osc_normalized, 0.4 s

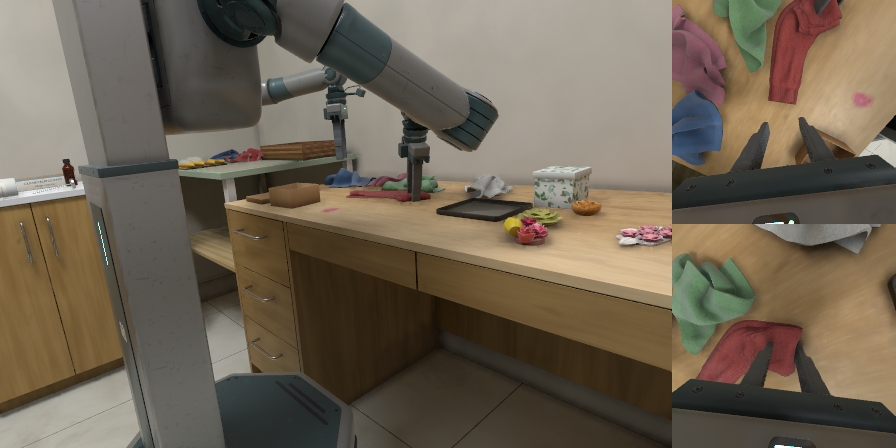R 642 -34 750, 14 21 -97, -54 -81 -25, 41. L 595 235 873, 0 0 -100, -77 -64 0, 54. Base. Camera -281 -832 962, 60 77 -23, 77 -63 -9

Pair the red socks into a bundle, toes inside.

[0.014, 0.017, 0.011, 0.122, -0.079, -0.001, 0.47, 0.000, 0.000, 0.000, 0.000, 0.000, 0.000, 0.15, 0.000, 0.000, 0.000]
